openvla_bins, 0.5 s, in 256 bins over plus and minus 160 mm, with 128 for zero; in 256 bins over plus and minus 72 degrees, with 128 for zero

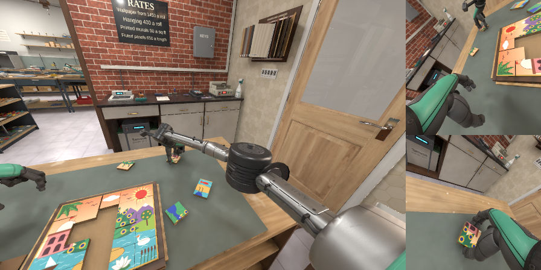R -150 116 695, -6 88 47, 25 -44 86, 54, tips 15 11 125, 24 80 125, 7 80 125, -10 40 66, -21 39 60. L -557 186 414, -5 89 46, -48 38 -79, 66, tips 15 -6 124, 24 -87 125, 6 -87 125, -10 -40 66, -22 -39 59. Base. Camera 467, 5 -88 -47

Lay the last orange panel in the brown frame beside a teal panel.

99 130 65 130 86 106 98 129 131 127 128 126 127 128 126 127 128 128 124 128 128 125 128 128 128 128 128 128 176 128 128 128 128 128 128 128 128 128 128 128 128 128 128 128 128 128 128
